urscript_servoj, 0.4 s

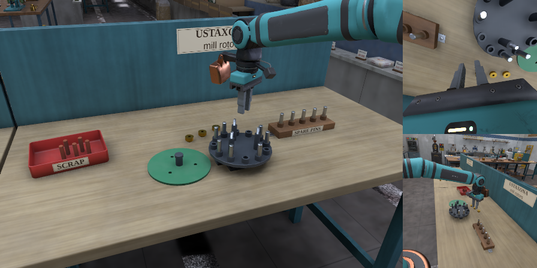R joints 22 5 100 1 75 -21, 658 -234 905, 0 1 -100, 1 100 1, 22. Base. Camera 225 545 1294, 53 -70 -48, -79 -61 0
servoj([0.3768, 0.0865, 1.7437, 0.0095, 1.3063, -0.3733])
rq_move(203)
set_base([0.000, 0.000, 0.0000])

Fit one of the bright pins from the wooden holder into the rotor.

servoj([0.5694, 0.0511, 1.8090, 0.0020, 1.2811, -0.4636])
